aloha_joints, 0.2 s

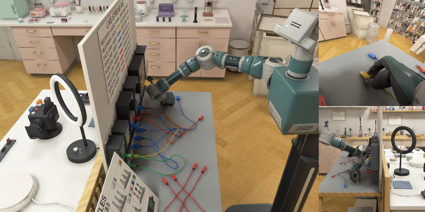R joints 85 44 -120 61 -102 97 6, 534 -470 14, 16 -40 -90, -92 -38 1, 8, tips 24 30 126, 22 58 126, 6 47 120, -9 33 68, -20 34 60. Torso joints 735. Base. Camera 576 896 972, 0 -81 -58, -100 3 -3
[1.484, 0.761, -2.087, 1.064, -1.773, 1.686, 0.109, 0.08, 0.024, 0.030, 0.126, 0.022, 0.058, 0.126, 0.006, 0.047, 0.120, -0.009, 0.033, 0.068, -0.020, 0.034, 0.060, 0.735, 0.000, 0.000, 0.000]

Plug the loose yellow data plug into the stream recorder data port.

[1.474, 0.756, -2.082, 1.045, -1.766, 1.678, 0.091, 0.00, 0.019, 0.040, 0.124, 0.021, 0.049, 0.123, 0.005, 0.046, 0.118, -0.010, 0.032, 0.068, -0.019, 0.034, 0.061, 0.735, 0.000, 0.000, 0.000]
